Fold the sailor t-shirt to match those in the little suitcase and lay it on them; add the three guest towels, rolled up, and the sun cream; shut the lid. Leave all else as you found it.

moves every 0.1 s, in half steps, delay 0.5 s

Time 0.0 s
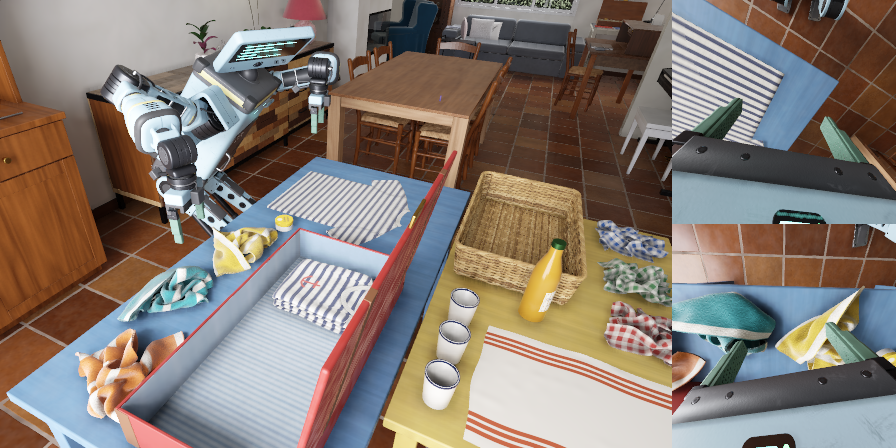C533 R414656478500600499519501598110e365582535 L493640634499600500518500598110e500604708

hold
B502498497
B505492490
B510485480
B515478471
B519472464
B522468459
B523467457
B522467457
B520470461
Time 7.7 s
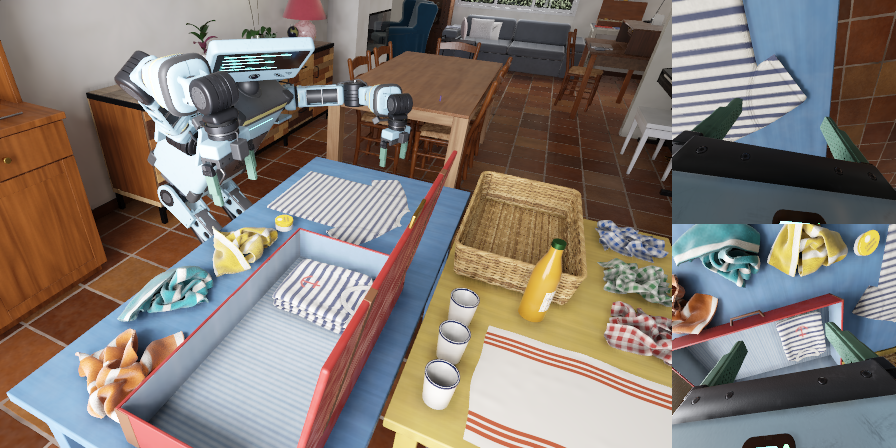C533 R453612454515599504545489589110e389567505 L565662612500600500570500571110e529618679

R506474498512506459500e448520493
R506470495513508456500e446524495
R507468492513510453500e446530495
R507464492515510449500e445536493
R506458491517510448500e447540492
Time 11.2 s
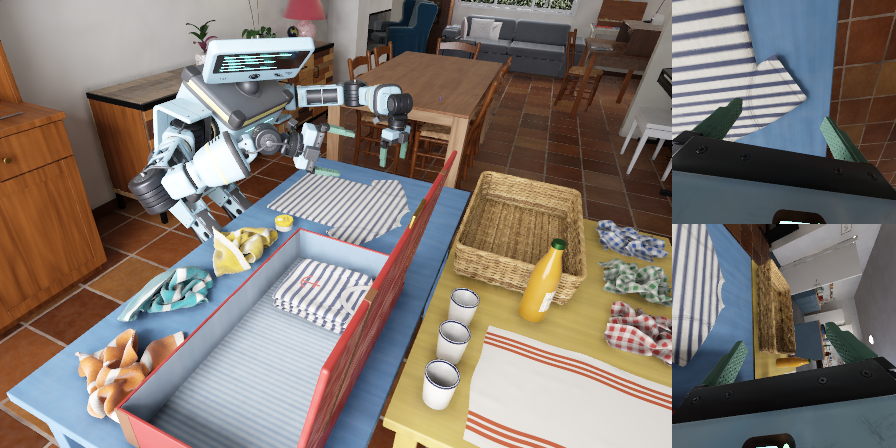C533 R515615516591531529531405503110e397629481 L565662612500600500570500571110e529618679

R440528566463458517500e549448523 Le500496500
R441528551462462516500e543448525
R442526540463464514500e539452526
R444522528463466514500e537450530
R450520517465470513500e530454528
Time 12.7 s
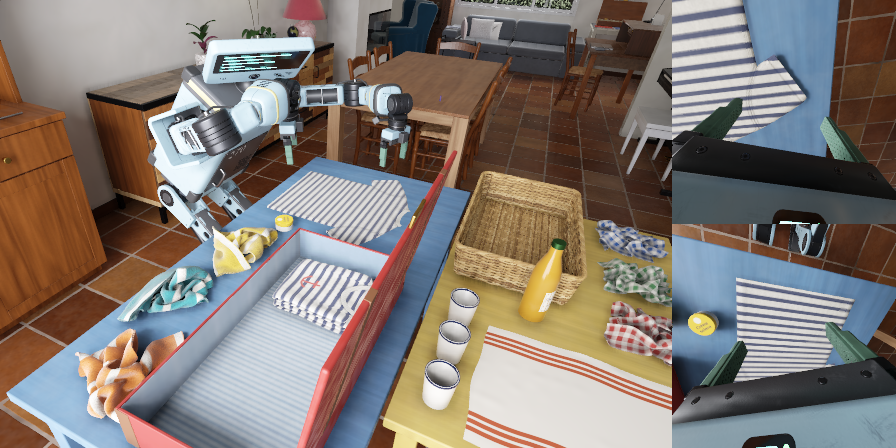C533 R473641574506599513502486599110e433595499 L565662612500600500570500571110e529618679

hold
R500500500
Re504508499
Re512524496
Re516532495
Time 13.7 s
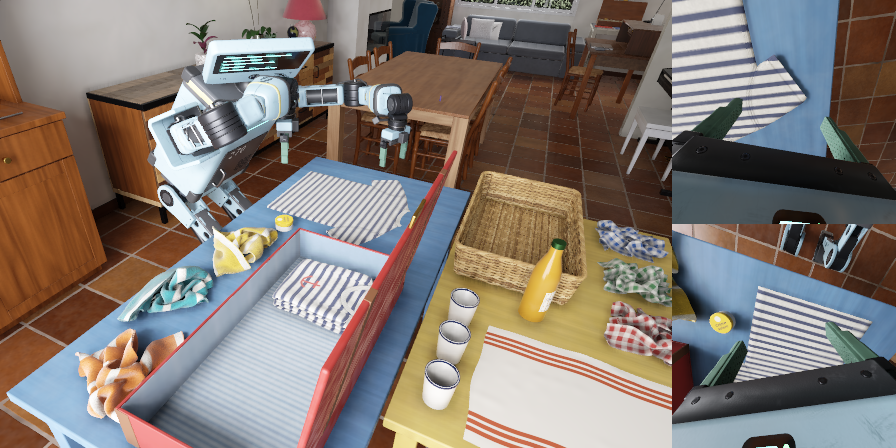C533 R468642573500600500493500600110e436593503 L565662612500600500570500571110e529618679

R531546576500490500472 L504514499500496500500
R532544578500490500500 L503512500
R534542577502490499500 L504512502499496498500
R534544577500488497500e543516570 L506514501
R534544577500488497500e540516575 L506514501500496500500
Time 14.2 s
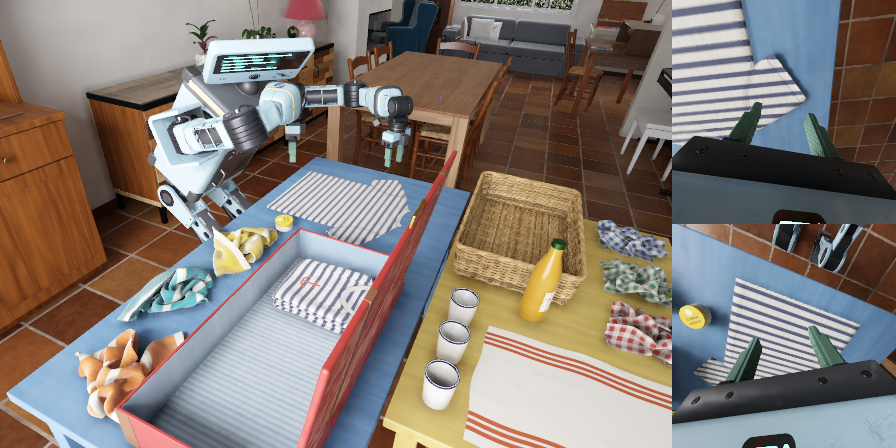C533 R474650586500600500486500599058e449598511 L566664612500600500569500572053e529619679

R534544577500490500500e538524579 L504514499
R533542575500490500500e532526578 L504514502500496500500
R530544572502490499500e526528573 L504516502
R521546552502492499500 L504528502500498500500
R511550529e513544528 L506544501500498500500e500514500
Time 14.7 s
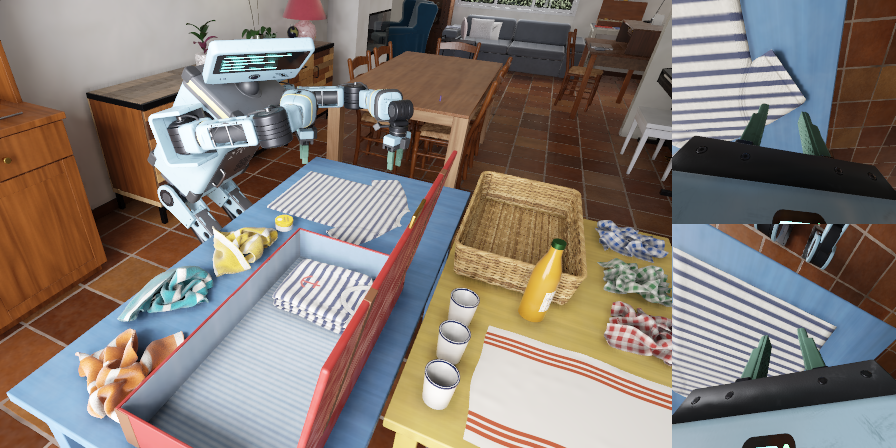C533 R484663609500600499475501597038e466605535 L567669612500600500566500575042e529621679

R509550519502498499500e512556516 L507550502500496500500e500520500
R506550518502498499500e508560514 L505550504e499524506
R504530512e504536509 L504532502
R501508504e502514506 L503508500
Re500502500
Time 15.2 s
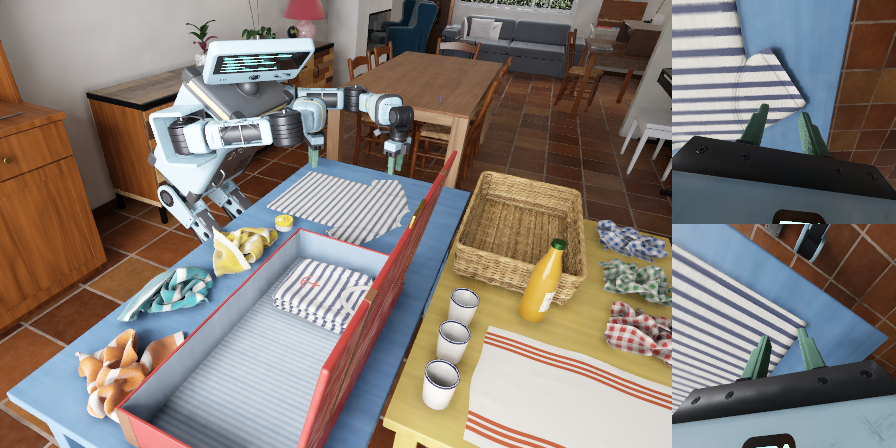C533 R490676625500600499468500595038e472614551 L568676613500600500564500577042e530624679

hold
R502502499 L500502500
R502510496 L497510500
R503516490 L498518497
R502514493 L499516498
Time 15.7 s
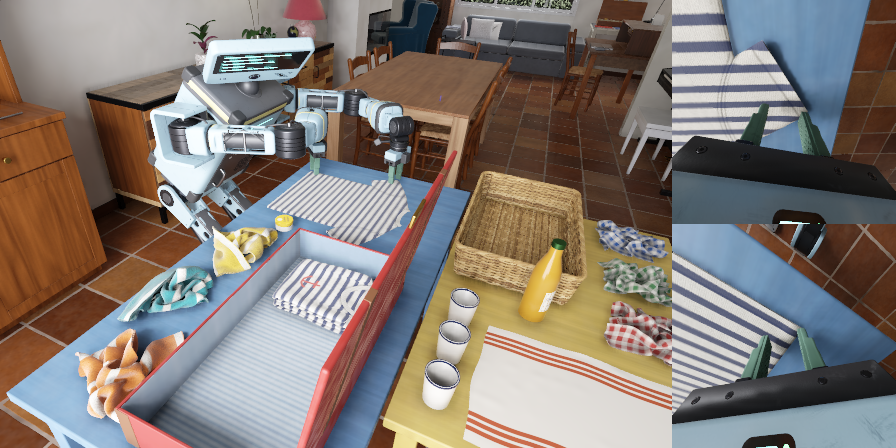C533 R491683628500600500468500595038e473622553 L569682613500600500563500577042e530627679

R500508497 L499510498
R500506500 L500506500
L500508500
L500508500
L500508500
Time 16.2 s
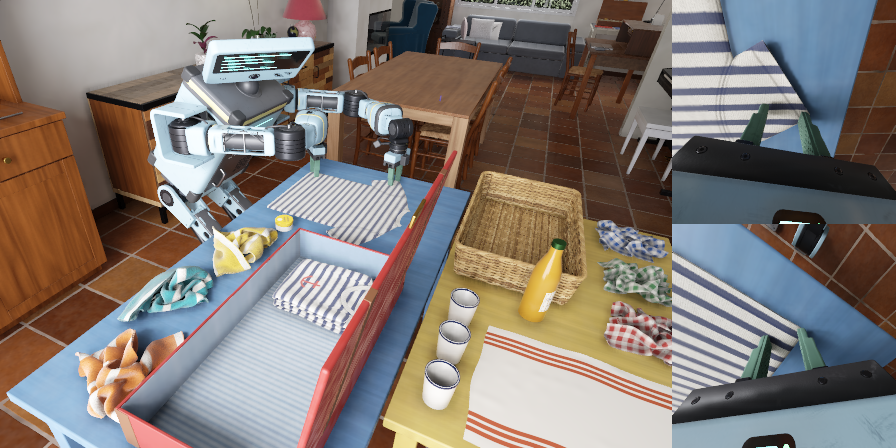C533 R491685626500600500468500595038e473623552 L569685613500600500563500577042e529628679

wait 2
R502506499500500500490 L500508500500500500490
R502506496500500500490 L498508497500500500490
R502506493500500500490 L496508495500500500490
R502506493498500501490 L496508495500500500490
R502506493498500501490 L495508494500500500490
R502506493500500500491 L495508494500500500490
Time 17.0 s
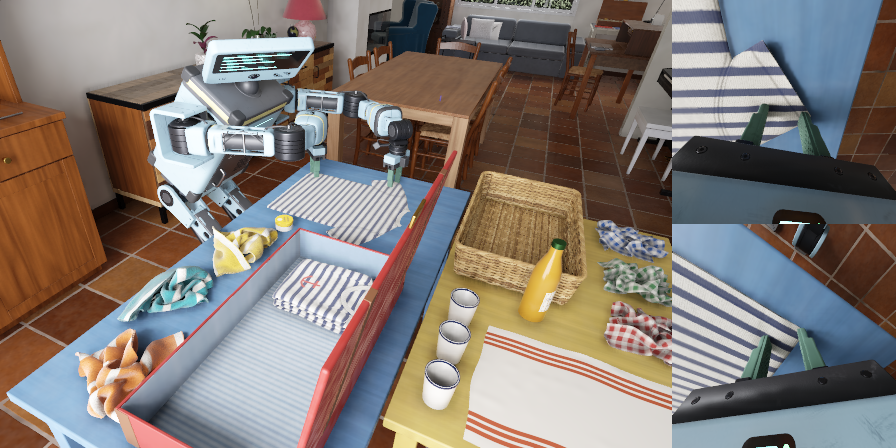C533 R491685626500600500468500595038e473623552 L569686613500600500563500577042e529629679

R502504493500500500492 L495508494501500502491
R502506493500500500495 L496508495501500502494
R502506493 L495508494500500500495
R502506493 L494508495
R502506493
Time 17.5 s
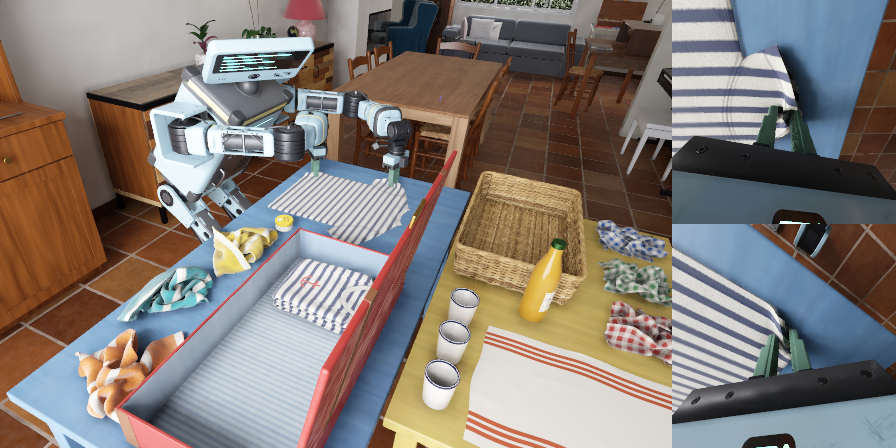C533 R492685625500600500467500595017e473623551 L568686612501600500563500577019e529629678

L498506497
hold
L499508498
hold
hold
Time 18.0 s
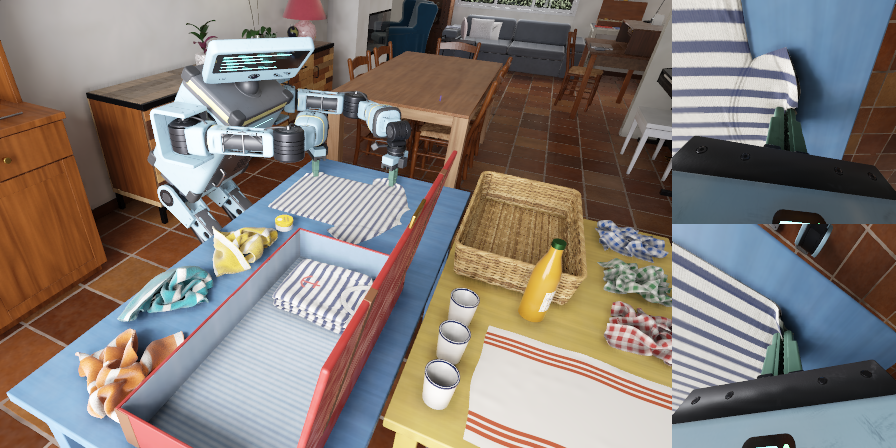C533 R492685624500600500467500595003e473623550 L567686610501600500563500578003e529629678

R500500497502510499500 L499496498502498499500
R500496497505520496500 L498484497503494498500
R500492497508522494500 L497472492504492495500
R498490497508524494500 L496464491504492492500
R496488495508524494500 L493462488504492492500
R498486494508522494500 L493462483502492493500
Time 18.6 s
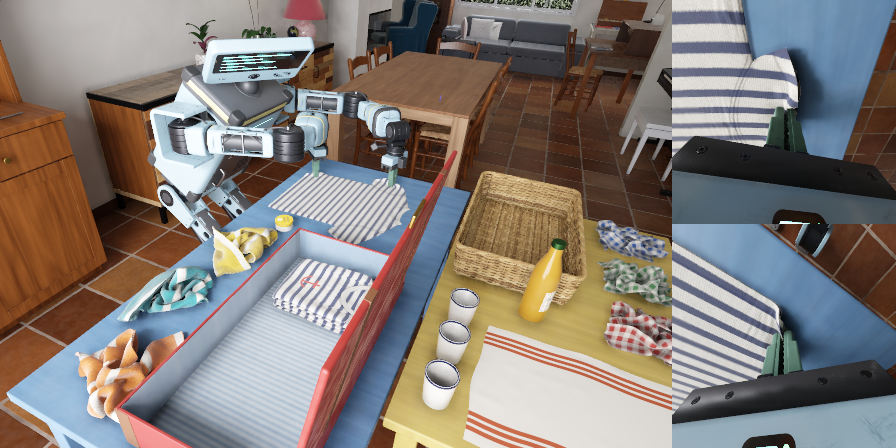C533 R492685624500600500468500595003e473623550 L566686610501600500563499578003e529629677

R497484492509522496500 L490460475502492493500
R496484491508522497500 L485460469504492492500
R495484489509524496500 L482460461504492492500
R494486485510524497500 L478464457502494493500
R493488483510522497500 L476470450502494493500e491476454
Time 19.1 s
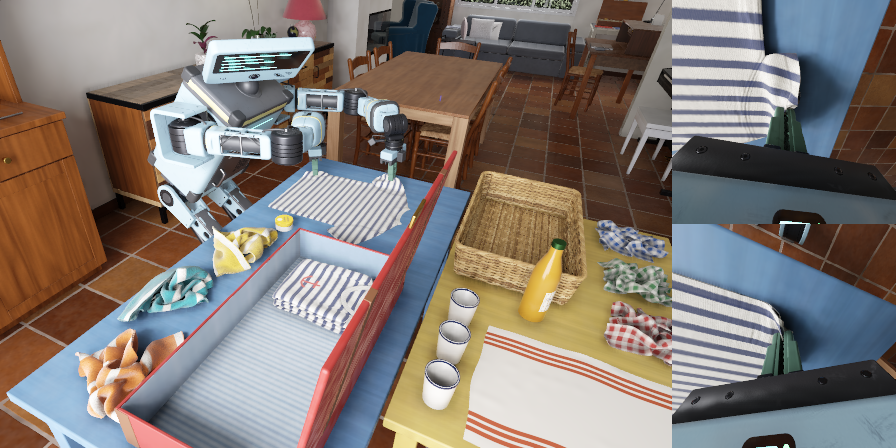C533 R492682622506600507489494599003e472623545 L565677607506600504557493582003e529625675

R491490481510522497500e486494468 L474474444504492492500e488476447
R491492481510522497500 L472480441503492490500e486484443
R490492480510522497500 L471486440501492492500e484488440
R490496480510522500500 L471496440502492493500e480494438
R491498481512522499500 L471500437502494493500e476496436
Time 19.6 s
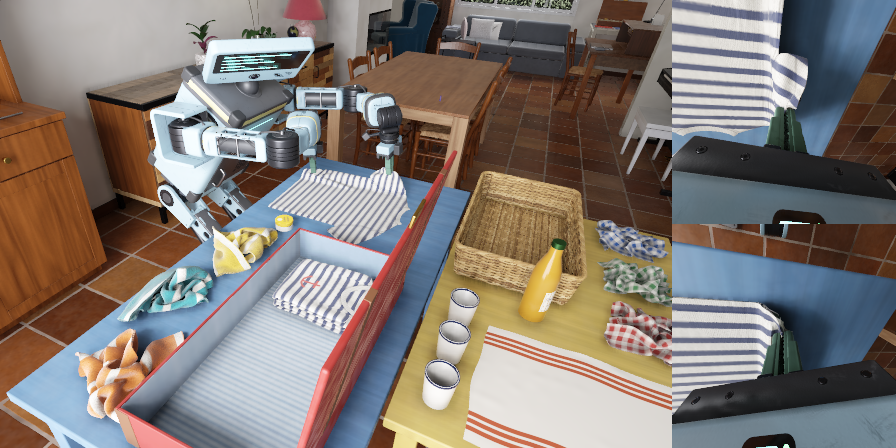C533 R491678619512598514510485598003e470622538 L561667598513599507551487585003e529620667

R490504480512522499500 L471514440501494492500e476504440
R491502481512522499500 L473518443501492492500
R494504485512522499500 L475522449501492492500
R494508485512522499500 L477528455501494492500
R493510488512522499500 L482532461501494492500
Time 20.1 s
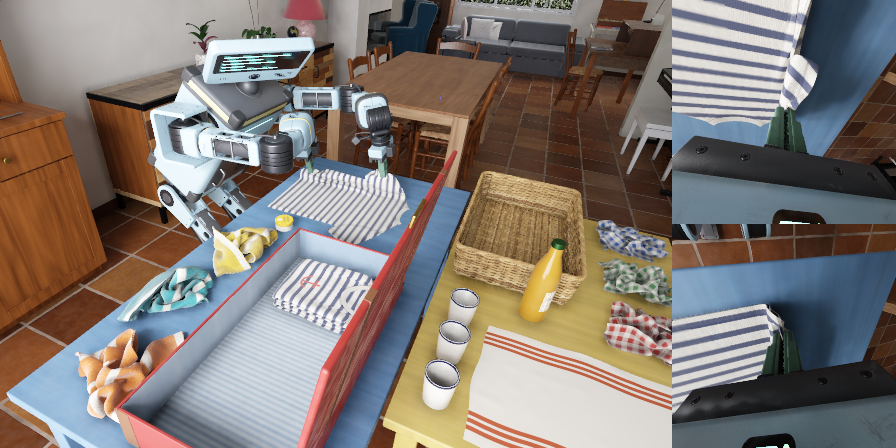C533 R488676614518596520530475592003e466622528 L553663581519597511543481588003e524615651

R495510489513522501500 L485534466501494492500
R496512491513520501500 L487536472501492492500
R497512492513520501500 L490536480501492492500
R498512497513522501500 L492536486501494492500
R499510498514522502500 L495534489501494492500
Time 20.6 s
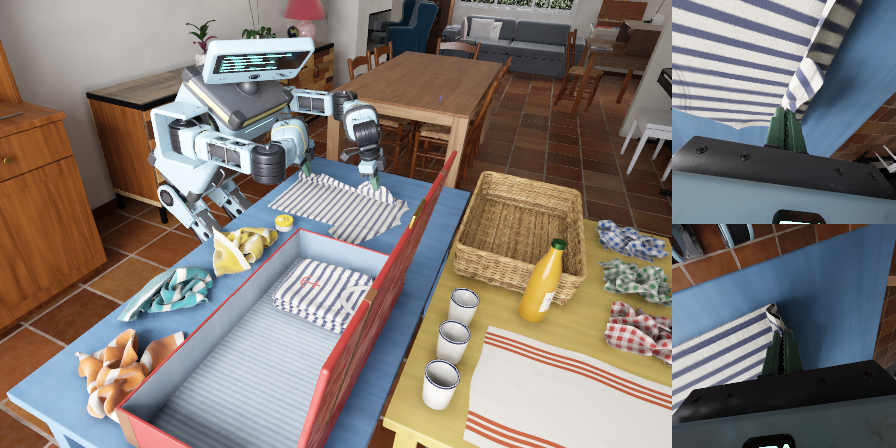C533 R486678609524593527549464579003e460627518 L546670566527595515535476591003e516619633

R499510498514520502500 L498530494501492492500
R499510498513518501500 L498528497500494493500
R500506500509512499500e491508491 L499516498499496496500
hold
hold
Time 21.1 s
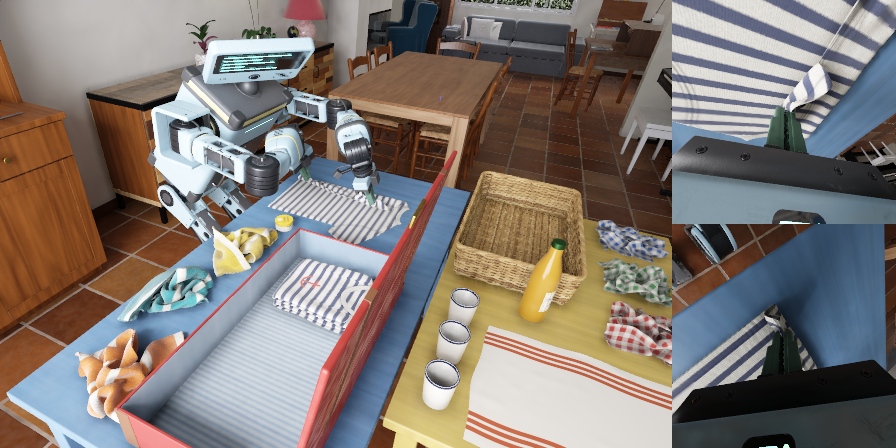C533 R485681607529590532563457565003e457633514 L544679561532593518527472592003e512623627

hold
hold
hold
hold
hold
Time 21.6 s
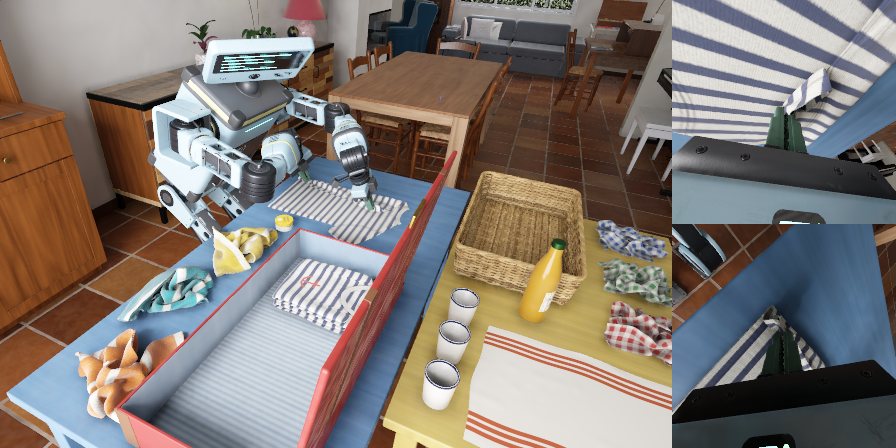C533 R485682607533587536569452554003e455636512 L543683560536591520522471593003e510626625

hold
Le501516502
R499498498501500502536 L502500499500500500537
R498498497 L500500497
R498496494500500500500 L498494494
R496496491 L494494492
R493496488 L493494488
R491490484 L493488483
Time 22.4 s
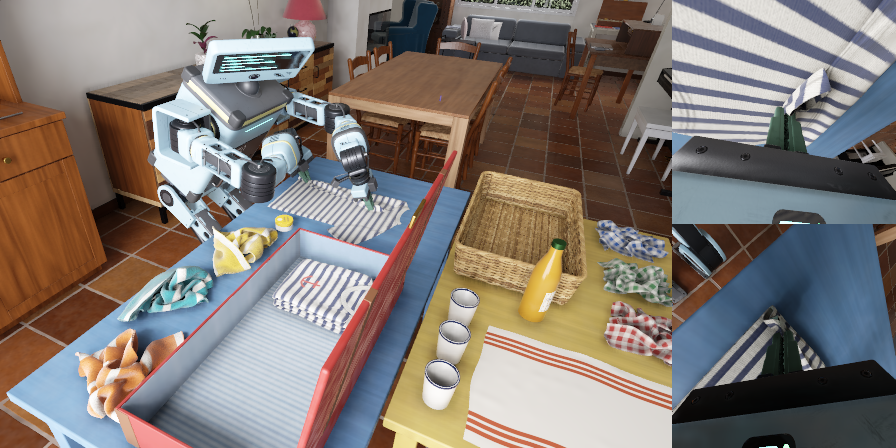C533 R485682607533587536569452554005e454637512 L543683560535592520523471593003e511628625

R489476478 L489476481
R487456472 L483456483
R482446459497498502500 L480446490500502503500
R477452438489490508500 L482452503499506508500
R475460422482484513500 L485464513497510512500
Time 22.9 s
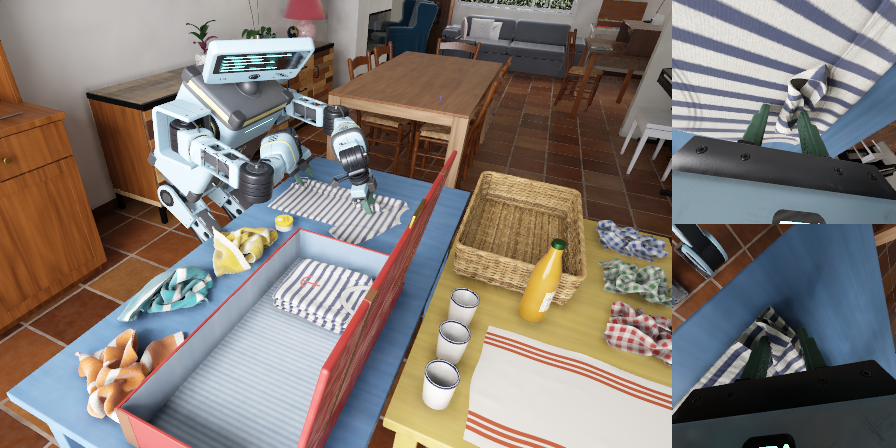C533 R484681605532587536570452554039e452635509 L542682558535591520523471593040e508627622

R476462416479482515500e451450459 L484466519495510516500
R476464416479482515500e452452468 L484466519496510518500
R475464414479482515500 L484466519497510517500
R474462413479482515500 L483466517495510516500
R474464413479484515500 L484468519496510518500
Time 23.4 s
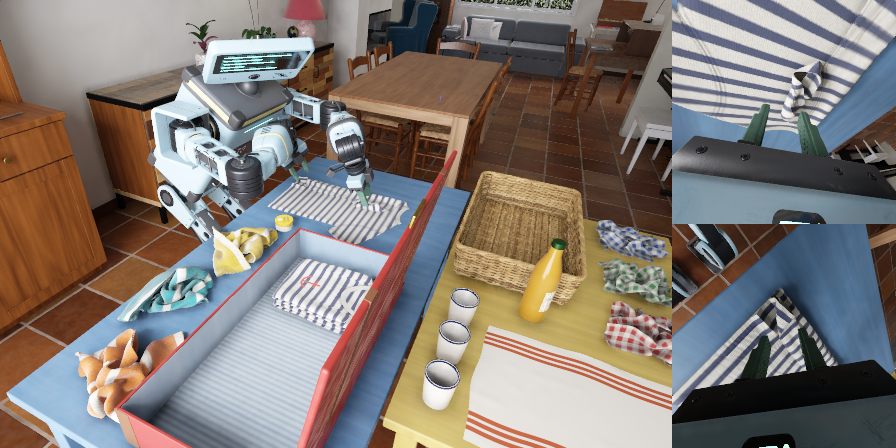C533 R480670595529589534569456557039e446628502 L538671555533592518525472593040e507623621

R480468428484486512500 L487472517498510514500
R489484461490492507500 L491486509
R496496488 L497496502500500503500
hold
L502502499500500500500
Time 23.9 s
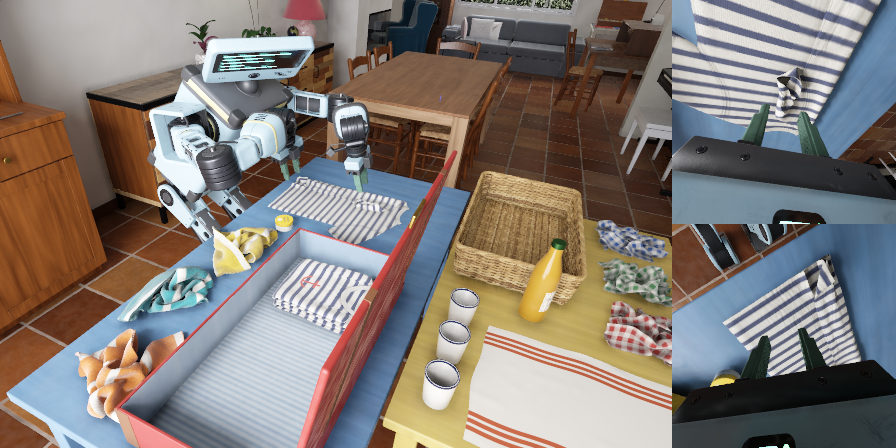C533 R473660571512597520562477575039e432617493 L533662560520597511538482591040e514619630

hold
L500500500
L500500500
L500502500
hold
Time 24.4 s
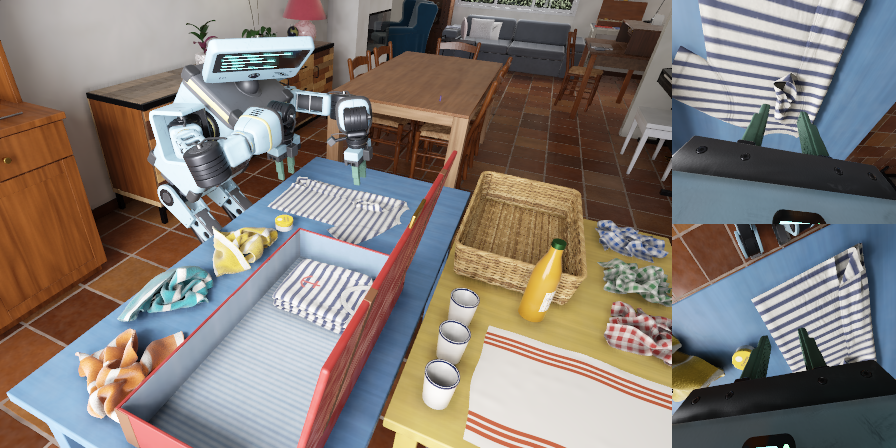C533 R470656562505599512558487580039e428615490 L532658562514599509543486589040e516618632

hold
hold
R507500482498496501503 L505506504501514502490e505498506
R516500464498492501500 L511512509501528504500
R520500456497492500500 L513514511501532504500
R519500459497492500500 L513512511501534504500
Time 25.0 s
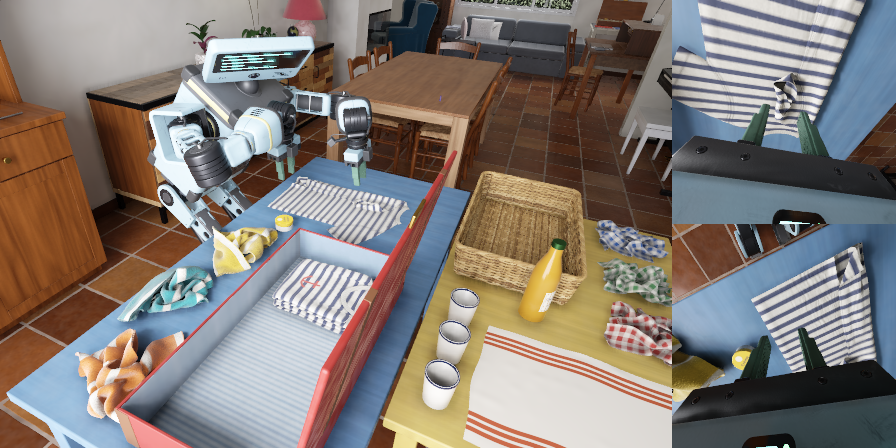C533 R470656562505599512558487580039e428615490 L532659562514599509543486589040e516618632

R517500458496492501500 L513514511501534504500
R519498459496492501500 L511514509501532504500
R519500459496492501500 L511516509501534504500
R518500457498492501500e486498495 L513514511501534504500
R518500457498492501500 L513514511501532504500
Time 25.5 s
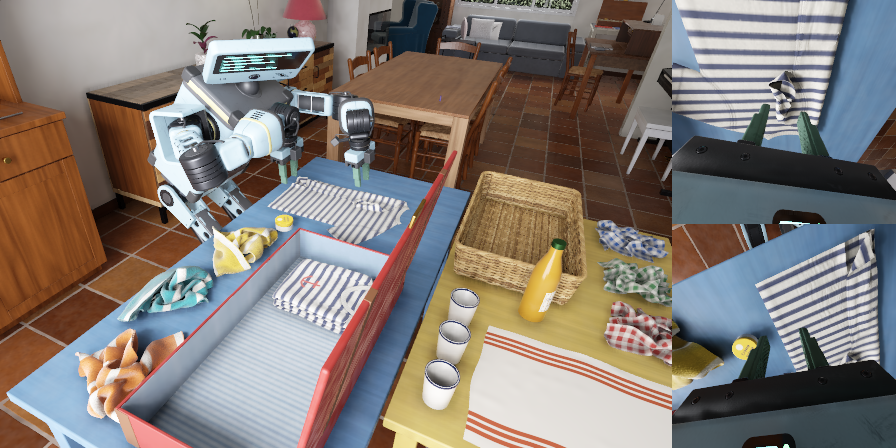C533 R473656554505599511554488583042e425616489 L534661564513599507560487579040e517619635

R518498457496492501500 L511514509501532504500
R518500457496492501500 L513516511501534504500
R519500459497492500500 L513514511501534504500
R519500459497492500500 L510514510501532504500e507504512
R518498457496492501500 L511514512501532504500e507500517
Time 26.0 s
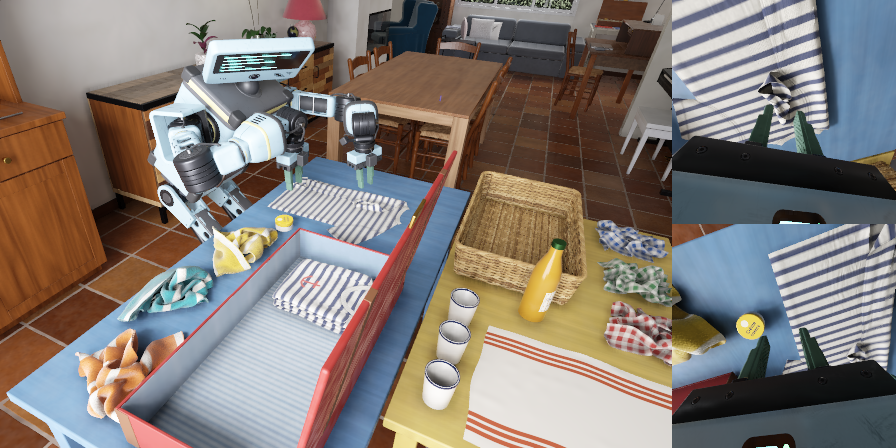C533 R478655543503600509548491587042e422617487 L537665567511599503582489556030e520622639

R518498457496492501500 L514514512501532504500
R519498459496492501500 L513514511501532504500
R518500460496492501500 L511514509501534504500
R518500460497492500500 L513514511501534504500
R519500459497492500500 L513514511500532503500
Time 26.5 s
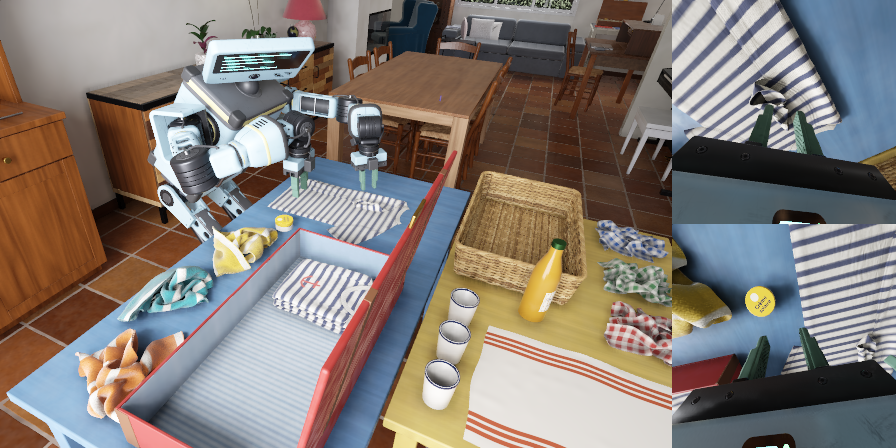C533 R483655531502600506541494591042e420618487 L540669569507600501596493528030e522624643

R519498459496492501500 L511514512500532503500
R519498459496492501500e504494502 L511514512501532504500
R518498460497492500500e504494502 L513516511501532504500
R511500475e504496502 L509524506501530502500
R502502493498498501500 L504534502501524502500
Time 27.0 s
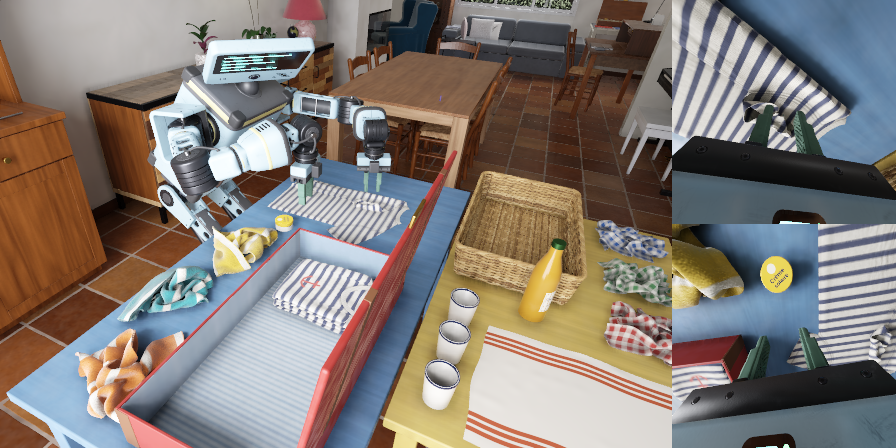C533 R488655520501600503534497594042e420618487 L544673573503600500600497496030e523626646

R500500500 L503538500500522500500
L503538500500520500500
L495522484500514500500
R500500500 L485508466
L481500460
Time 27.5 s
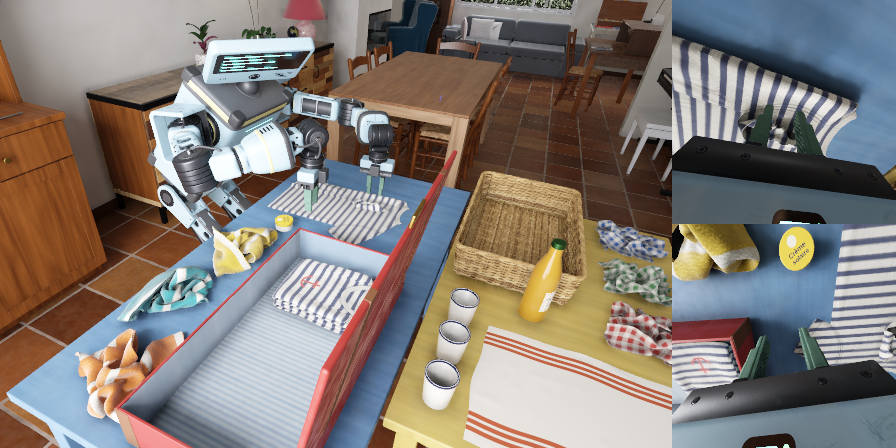C533 R492655511500600501528499596042e421617487 L546678575500600500595500467030e524628648

L481500460
L482500459
L482500459
L482500461
L481500460
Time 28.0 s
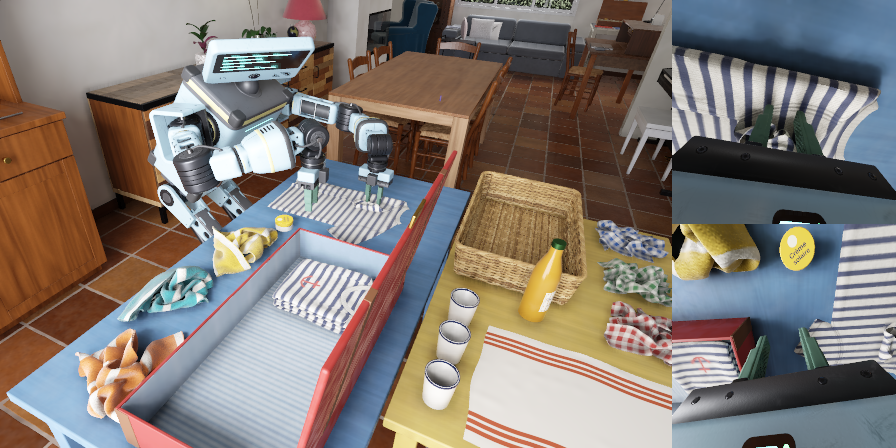C533 R492655511500600500527500596042e421617487 L545685570499600500590501456030e522632645

L482500459
L482500459
L482500461
L482500461
L485500466
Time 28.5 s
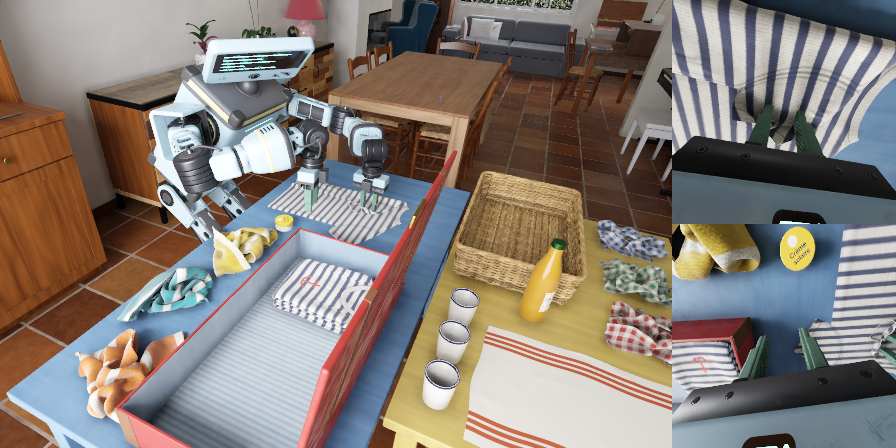C533 R492655511500600500527500596042e421617487 L539685558499600500590501456030e515631631

L491500481
hold
hold
hold
hold
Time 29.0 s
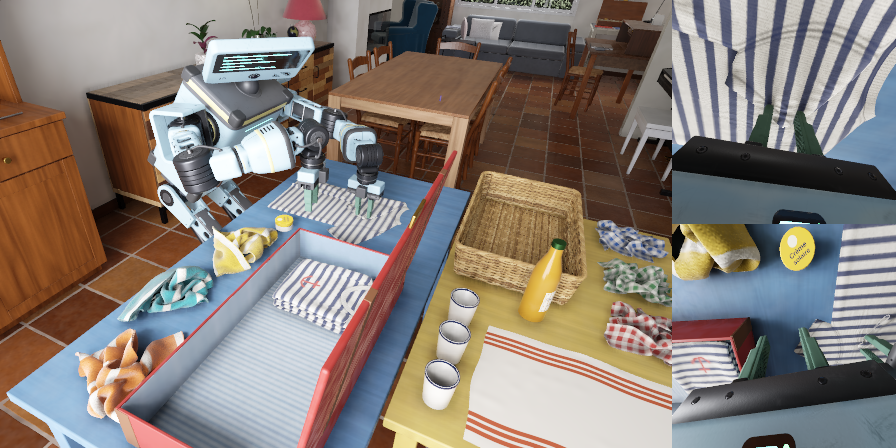C533 R492655511500600500527500596042e421617487 L535685549499600500590501456030e507630621

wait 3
R510502500500500500497 L496478508500494500505
R522504499 L492456516500490500500e531478529
R527504503 L491446519500490500500e530472530
R526506501 L487450519500488500500e526478533
R527506500 L471458531500484500500e537486547
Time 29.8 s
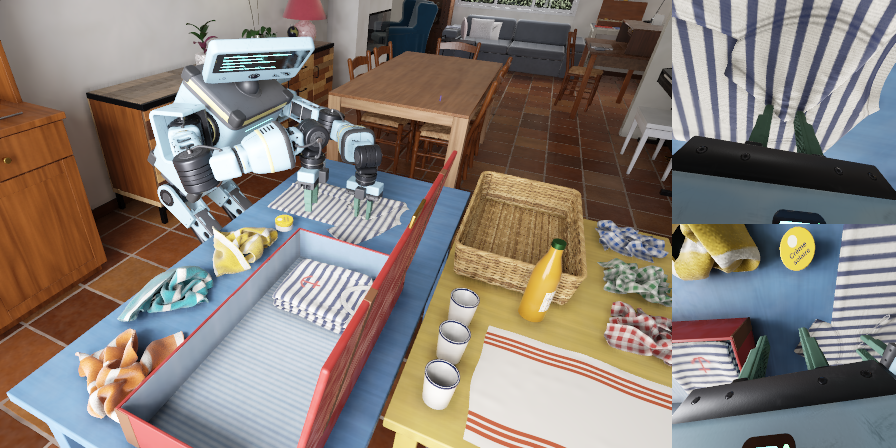C533 R492655511500600500527500596042e421617487 L534685547500600500590500456030e504630618

R528510502500498500500 L455468547500480500500e546492560
R532512504 L445474557500476500500
R534514502499496498500 L440472564500474500500
R536514501 L434470566501474502500
R537514503500496500500 L432470567500472503500e527490557
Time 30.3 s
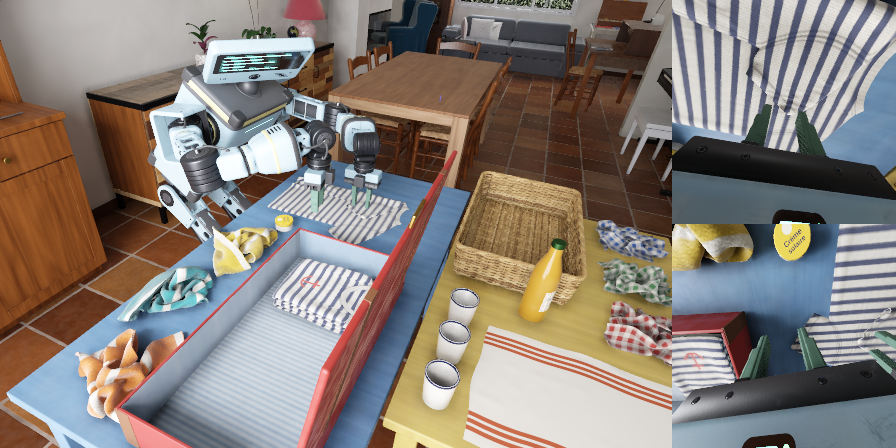C533 R498656511500600500527500596039e427618490 L531673552500600500594500465035e513625628

R537514503500496500500 L434470568500472503500e523470555
R537514503500496500500 L434470568501472502500e516462545
R536514501500496500500 L432468567501472502500e512474541
R536512501 L432468567501472502500e510478537
R528510502499498498500 L449476552501480502500
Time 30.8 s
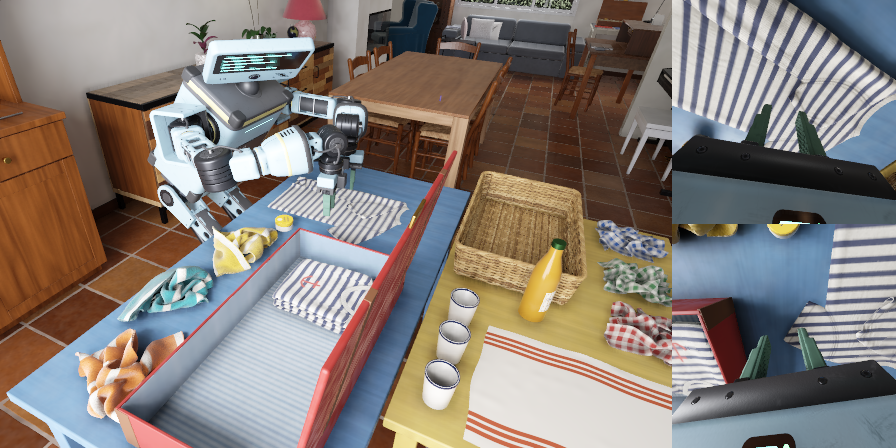C533 R506659511500600500525500597039e433619493 L517666566501600500599499485035e521624642

R514504502 L475488523501490502500
L494498505
hold
hold
L493520520501512502481
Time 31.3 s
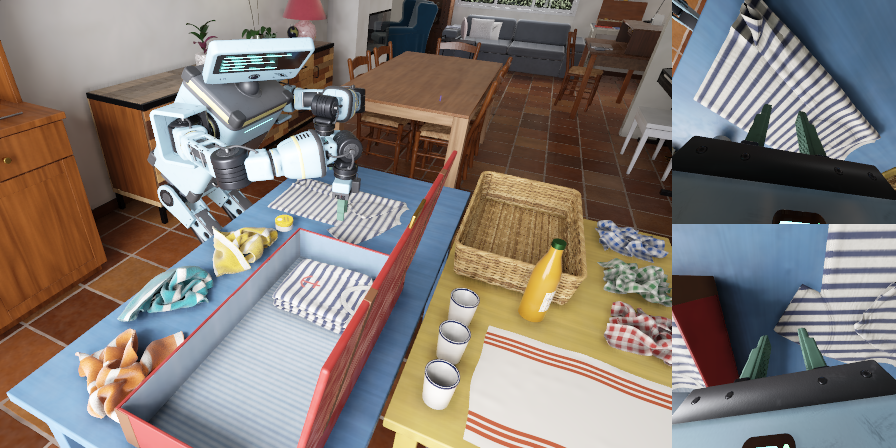C533 R517663512500600500522500598039e443620499 L497656586501600499599499513035e526616656

L483538542500524500500
L481546551500530500500
L482546550500530500500
L482546550501528502500
L482546550501528502500
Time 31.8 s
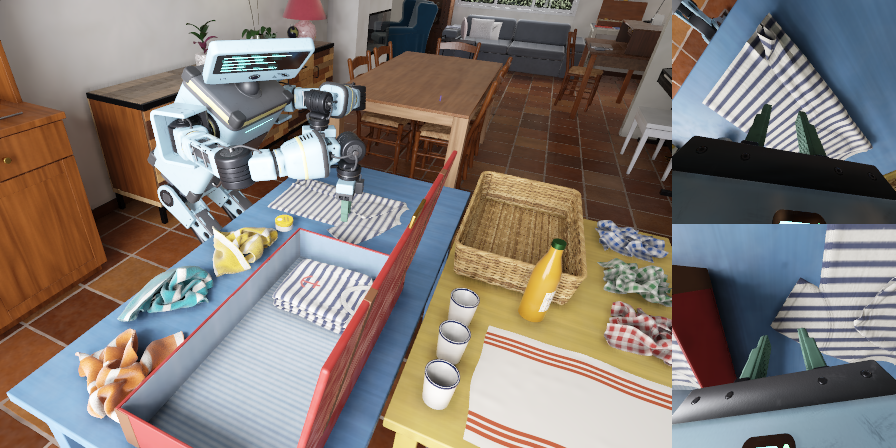C533 R518663512500600500521500598039e443620499 L496656587500600500599500516035e526616656

L481544551500530500500
L483544547500528500500
L485542531501520502500
L488538511501514502500
L491534501500512500500
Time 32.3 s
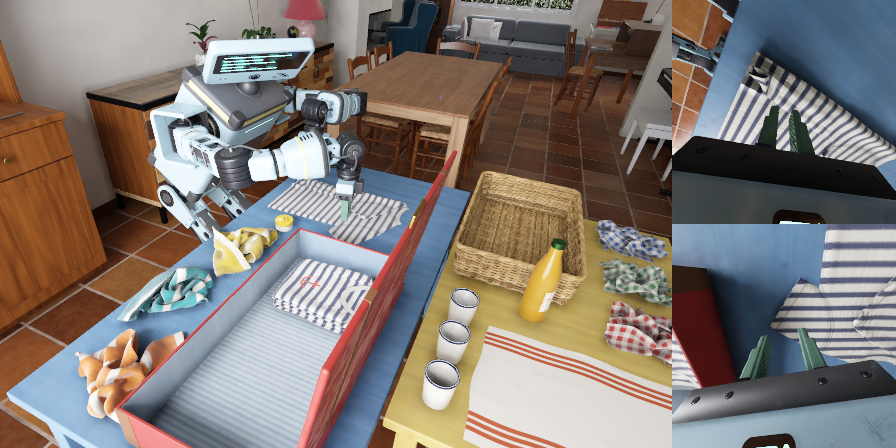C533 R518663512500600500521500598039e443620499 L491668600500600500600500490016e529624666

L490532500500510500500
L483520490500506500500
L475506479
L471500474e494494455
L471500474
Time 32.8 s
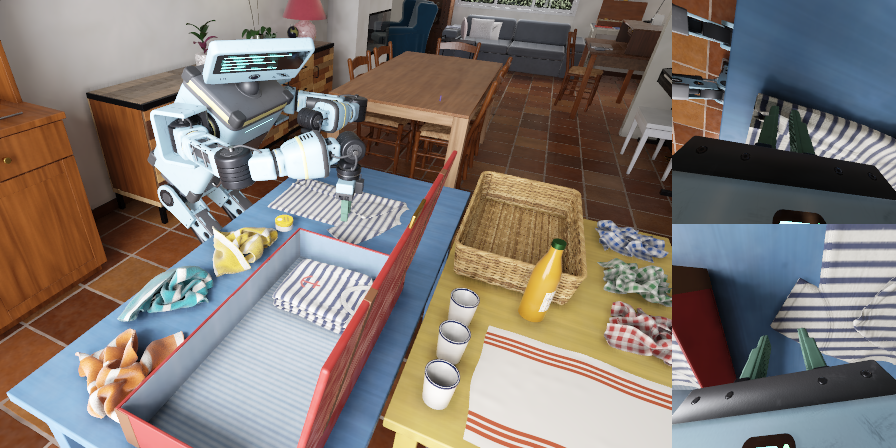C533 R518663512500600500521500598039e443620499 L486679610499600500595501469016e529632673

L471500474
L471500474
L471500474
L471502474
L473502473
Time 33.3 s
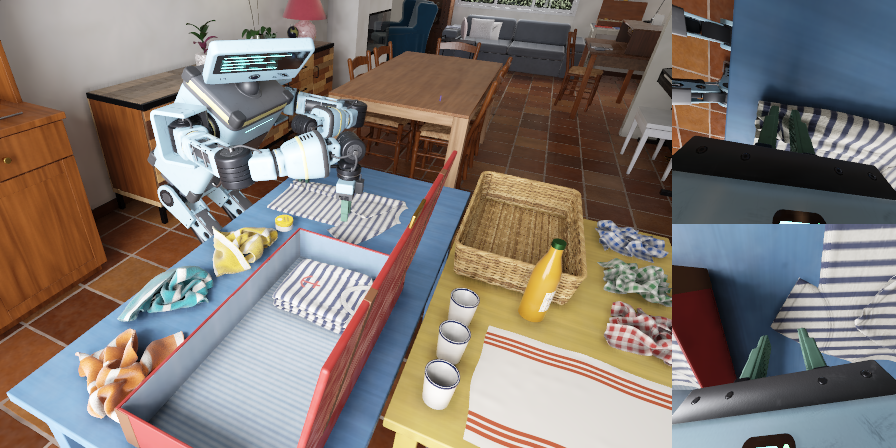C533 R518663512500600500521500598039e443620499 L481684606499600500593501464016e528634666

L475500476
L484500485
hold
hold
hold
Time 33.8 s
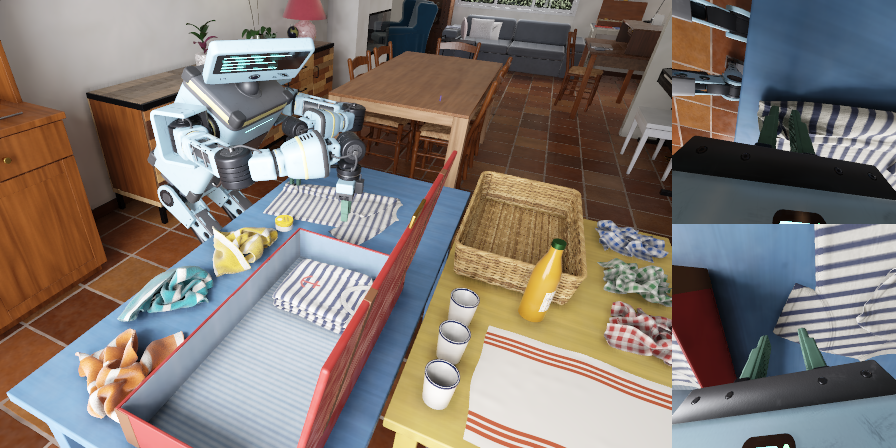C533 R518663512500600500521500598039e443620499 L473684599500600500593501464016e526635654

R504516499503500500497 L495486484500488500518
R508534497 L491474467500476500500
R509542496e508514504 L491470460500472500500
R509540496e508510504 L491472460500470500500
R506532498 L488486457500470500500
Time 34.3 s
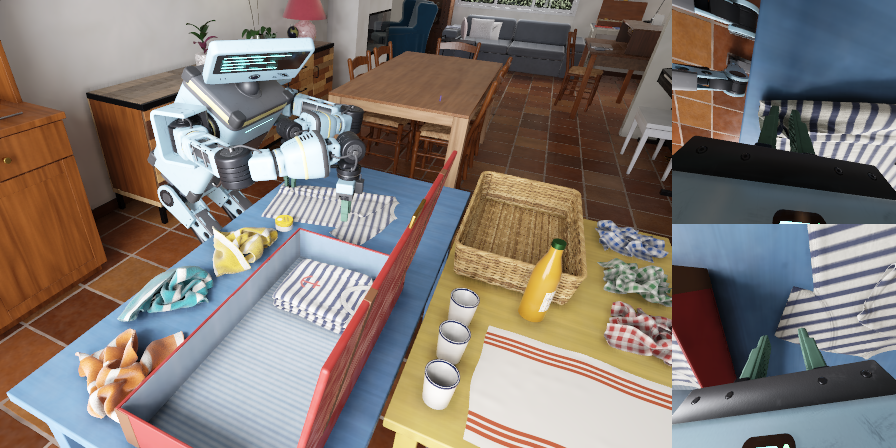C533 R518663512500600500521500598039e443620499 L470684595500600500593501464016e524635649

R503526498 L483502450500470500500
R502522496 L481510447499468498500
R503522498 L481510447499468498500
R504522499 L482510449498470501500
R502522499500498500500 L483510446498470501500
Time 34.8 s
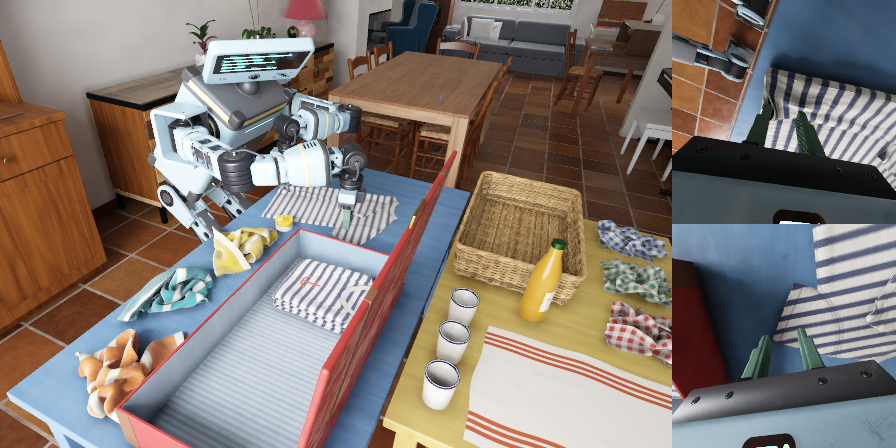C533 R520672512500600501521499598036e444624500 L467677586500600500599500487034e520631639

R502522499 L483510446500470500500e468500459
R503520498 L482508451500472500500e471496464
R503514500 L489504471498482501500
L497502490
hold
